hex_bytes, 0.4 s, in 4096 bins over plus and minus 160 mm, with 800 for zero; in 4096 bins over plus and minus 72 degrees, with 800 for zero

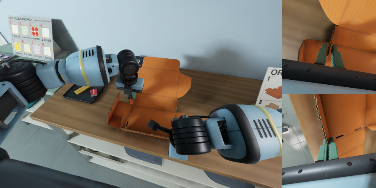R 122 442 194, 8 93 37, 19 -38 91, 2. L -46 425 400, 1 99 16, 98 3 -21, 14. Base. Camera 492, 0 71 70, 100 0 0

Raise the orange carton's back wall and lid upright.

800800800800800800FF8800800800800800800ED6800800800
